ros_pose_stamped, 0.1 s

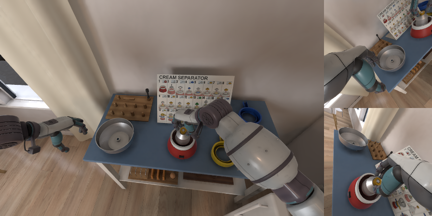R 546 -322 165, 2 0 -100, 80 60 2, 34, tips 20 31 153, 34 84 154, 9 86 155. L 520 169 221, 0 0 -100, -87 50 0, 76, tips 21 -9 153, 34 -106 154, 9 -106 154. Base. Camera 147 -222 810, 65 -1 -76, -8 -99 -6
right_pose: {position: {x: 0.5462, y: -0.3218, z: 0.1652}, orientation: {x: 0.447, y: 0.894, z: 0.004, w: 0.011}}
right_gripper: {position: 0.0338}
right_thumb: {thumb_x: 0.0196, thumb_y: 0.0308, thumb_z: 0.1526}
right_index: {index_x: 0.0342, index_y: 0.0840, index_z: 0.1544}
right_middle: {middle_x: 0.0092, middle_y: 0.0858, middle_z: 0.1547}
left_pose: {position: {x: 0.5201, y: 0.1692, z: 0.2206}, orientation: {x: -0.502, y: 0.865, z: 0.000, w: 0.002}}
left_gripper: {position: 0.0762}
left_thumb: {thumb_x: 0.0210, thumb_y: -0.0094, thumb_z: 0.1533}
left_index: {index_x: 0.0342, index_y: -0.1058, index_z: 0.1545}
left_middle: {middle_x: 0.0093, middle_y: -0.1063, middle_z: 0.1544}
base: {forward: 0.0000, left: 0.0000, turn_left: 0.000}

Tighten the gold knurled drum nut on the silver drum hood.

right_pose: {position: {x: 0.5472, y: -0.3229, z: 0.1662}, orientation: {x: 0.281, y: 0.960, z: 0.014, w: 0.005}}
right_thumb: {thumb_x: 0.0210, thumb_y: 0.0306, thumb_z: 0.1536}
right_index: {index_x: 0.0334, index_y: 0.0846, index_z: 0.1544}
right_middle: {middle_x: 0.0092, middle_y: 0.0851, middle_z: 0.1547}
left_pose: {position: {x: 0.5203, y: 0.1693, z: 0.2204}, orientation: {x: -0.502, y: 0.865, z: 0.000, w: 0.001}}
left_gripper: {position: 0.0770}
left_thumb: {thumb_x: 0.0211, thumb_y: -0.0092, thumb_z: 0.1533}
left_index: {index_x: 0.0342, index_y: -0.1060, index_z: 0.1545}
left_middle: {middle_x: 0.0093, middle_y: -0.1064, middle_z: 0.1544}
base: {forward: -0.0001, left: -0.0001, turn_left: 0.000}
